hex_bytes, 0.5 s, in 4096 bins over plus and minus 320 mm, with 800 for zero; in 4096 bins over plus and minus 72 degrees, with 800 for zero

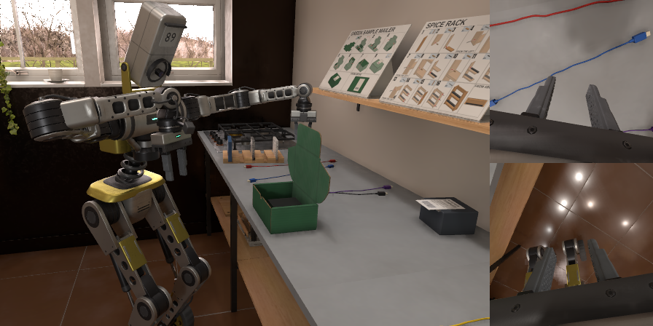R -188 319 979, 9 99 -5, -52 0 -85, 45. L 261 351 1618, 1 100 0, 99 -1 -15, 44. Base. Camera 511, 0 28 96, 100 -1 0

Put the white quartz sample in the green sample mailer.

80080080080080080096F8C581F80E80F7F983299E800800800
